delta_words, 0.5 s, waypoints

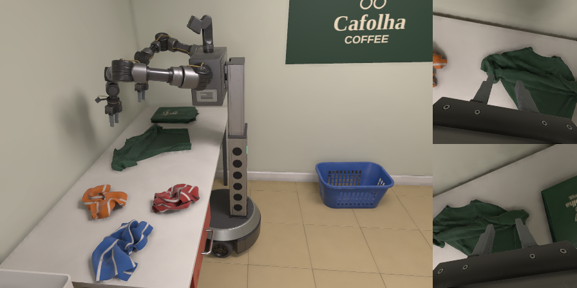R -553 661 2000, -16 99 3, 24 1 97, 44. L -619 661 1591, -16 99 3, 19 0 98, 44. Base. Camera 1723, -2 46 89, 100 4 0

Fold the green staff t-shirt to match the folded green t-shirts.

R left 8 down 48 near 15 tipnear 3 cw 31 tipright 1 L left 14 down 48 away 10 tipnear 2 cw 17 tipright 2 B500500500
